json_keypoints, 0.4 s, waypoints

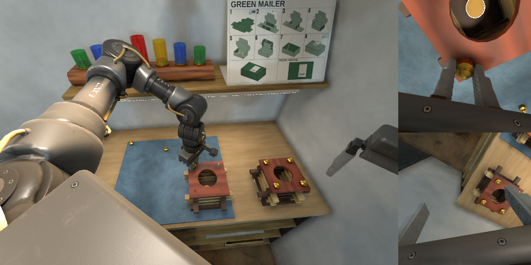R 404 -157 468, 0 0 -100, 19 98 0, 110. L 432 266 170, 0 0 -100, -100 9 0, 25. Base. Head 32 46. Camera 119 42 762, 59 37 -72, 53 -85 0
{"right": {"points": [403.7, -156.9, 587.7, 391.1, -220.5, 467.6, 416.4, -93.0, 467.8]}, "left": {"points": [431.5, 265.7, 290.1, 409.4, 267.8, 170.0, 454.0, 263.9, 170.1]}, "base": [0.0, 0.0, 0.000], "head": [0.555, 0.800]}

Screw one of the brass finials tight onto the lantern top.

{"right": {"points": [403.7, -156.6, 588.0, 391.1, -220.1, 467.9, 416.4, -92.6, 468.1]}, "left": {"points": [431.6, 266.1, 289.9, 420.5, 280.2, 169.9, 443.2, 251.7, 170.0]}}
